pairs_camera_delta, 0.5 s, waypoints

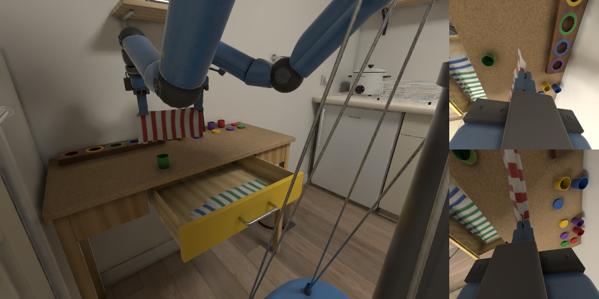R -103 -169 820, -6 86 51, -40 -49 77, 3. L -287 -137 746, -6 85 52, -41 -49 77, 3. Base. Camera 1078, -2 -93 -36

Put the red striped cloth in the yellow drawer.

R: position x=+97 y=+44 z=-84 rotation rx=+11.4 ry=-12.8 rz=+2.3 grip=+3 | L: position x=+117 y=+54 z=-116 rotation rx=+11.3 ry=-12.7 rz=+2.8 grip=+3 | base forward=+0 left=+0 turn_left=+0.0
